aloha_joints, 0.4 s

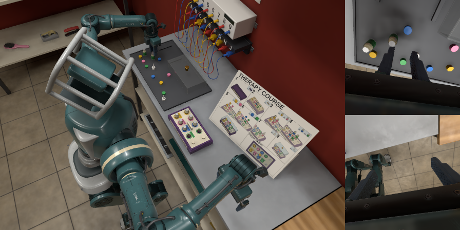R joints 18 117 -8 109 119 -92 13, 321 -452 1048, 0 0 -100, 0 -100 0, 110. L joints 116 74 -121 91 -83 83 -160, 439 464 888, 0 0 -100, 9 -100 0, 33. Torso joints 319. Base. Camera 20 -622 1937, 25 50 -83, 89 -45 0
[2.020, 1.294, -2.118, 1.596, -1.453, 1.454, -2.794, 0.30, 0.314, 2.051, -0.131, 1.904, 2.071, -1.611, 0.235, 1.00, 0.319, 0.000, 0.000, 0.000]

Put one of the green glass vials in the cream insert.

[1.989, 1.297, -2.118, 1.515, -1.454, 1.434, -2.872, 0.30, 0.313, 2.051, -0.131, 1.903, 2.071, -1.612, 0.235, 1.00, 0.319, 0.000, 0.000, 0.000]
